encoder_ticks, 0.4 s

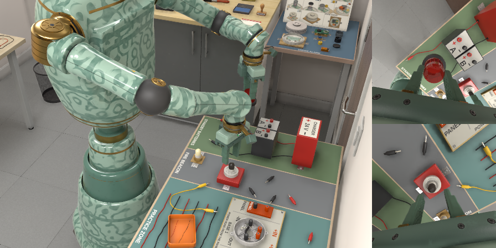R joints 82 2 -109 65 -117 79 -122, 484 5 96, -1 0 -100, -26 -97 0, 42. L joints 46 41 -43 108 110 -138 146, 438 245 189, 0 1 -100, 73 -69 0, 40. Torso joints 381. Base. Camera 881 -987 1046, -39 69 -61, 87 49 0
2977,2074,809,2793,721,2952,665,42,2566,2515,1554,3281,3300,480,3708,40,381,0,0,2048

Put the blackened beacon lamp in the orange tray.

2965,2063,806,2765,720,2942,656,42,2566,2516,1554,3282,3301,480,3708,36,381,0,0,2048
